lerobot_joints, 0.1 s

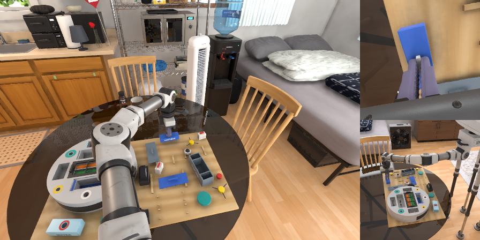R joints -8 93 104 56 79 81 50, 869 -219 66, 0 0 -100, -99 11 0, 5. Torso joints 591. Base. Camera 250 -33 655, 73 -30 -61, -37 -93 0
{"j1.pos": -8.2, "j2.pos": 93.2, "j3.pos": 103.7, "j4.pos": 56.4, "j5.pos": 79.5, "j6.pos": 80.6, "j7.pos": 49.7, "grip.pos": 5, "t1.pos": 590.5, "forward.pos": 0.0, "left.pos": 0.0, "turn_left.pos": 0.0}

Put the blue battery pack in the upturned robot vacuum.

{"j1.pos": -15.4, "j2.pos": 97.0, "j3.pos": 102.2, "j4.pos": 66.0, "j5.pos": 78.4, "j6.pos": 81.9, "j7.pos": 47.9, "grip.pos": 0, "t1.pos": 590.6, "forward.pos": -0.1, "left.pos": 0.0, "turn_left.pos": 0.0}
